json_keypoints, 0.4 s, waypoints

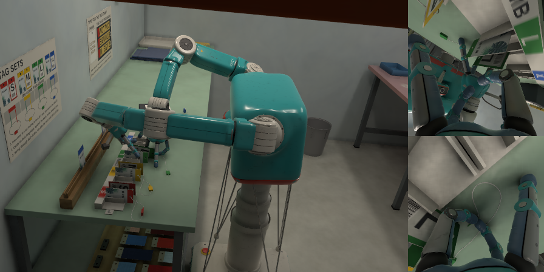R 415 -4 1, 0 -1 -100, -99 -11 0, 0, tips 0 -6 111, 90 0 114, 0 6 111, -91 0 113. L 479 54 98, -70 -33 -64, 68 0 -74, 13, tips 0 13 111, 96 0 109, 0 -13 111, -96 0 109. Base. Camera 227 1302 788, 0 -89 -46, -100 -5 8
{"right": {"points": [415.6, -2.7, 120.8, 425.4, -2.7, 0.8, 405.5, -4.8, 0.8], "thumb": [0.0, -5.8, 111.3], "index": [90.0, 0.0, 113.7], "middle": [0.0, 6.0, 111.5], "ring": [-91.3, 0.0, 112.7]}, "left": {"points": [562.9, 93.7, 174.0, 490.6, 53.7, 85.5, 468.4, 53.8, 109.6], "thumb": [0.0, 13.3, 111.1], "index": [95.9, 0.0, 108.9], "middle": [0.0, -12.8, 111.3], "ring": [-95.8, 0.0, 108.9]}, "base": [0.0, 0.0, 0.000]}

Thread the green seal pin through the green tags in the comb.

{"right": {"points": [413.7, -2.4, 131.6, 425.1, -2.2, 11.8, 405.2, -4.3, 11.5], "thumb": [0.0, 1.0, 106.2], "index": [82.6, 0.0, 118.7], "middle": [0.0, -2.6, 104.8], "ring": [-85.1, 0.0, 117.3]}, "left": {"points": [563.0, 93.7, 173.9, 490.7, 53.7, 85.5, 468.6, 53.8, 109.5], "thumb": [0.0, 13.5, 111.4], "index": [95.8, 0.0, 108.4], "middle": [0.0, -12.6, 111.5], "ring": [-95.9, 0.0, 108.5]}, "base": [0.2, 0.0, 0.000]}
